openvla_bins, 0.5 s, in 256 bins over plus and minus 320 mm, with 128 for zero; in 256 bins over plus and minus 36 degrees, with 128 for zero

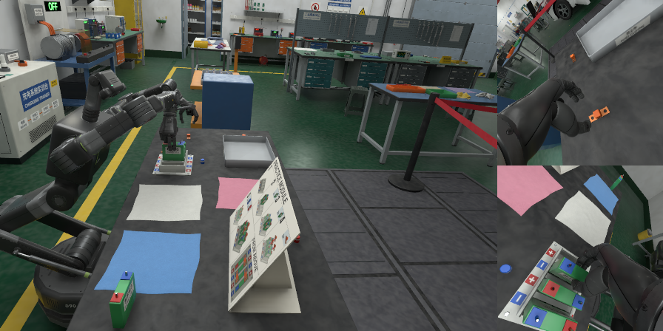R -355 -91 1506, -9 81 57, 8 58 -81, 23, tips 15 28 124, 24 66 125, 6 66 125, -10 43 56, -22 42 51. L -354 -260 1878, -8 90 43, -98 1 -20, 49, tips 15 -15 124, 24 -79 125, 6 -79 125, -10 -41 66, -21 -39 59. Base. Camera 1513, 8 -90 -44

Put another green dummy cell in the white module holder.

128 133 130 128 128 128 21 128 128 128 128 128 128 128 128 128 128 128 128 128 128 128 128 128 128 128 128 128 131 128 128 128 128 128 128 128 128 128 128 128 128 128 128 128 128 128 128
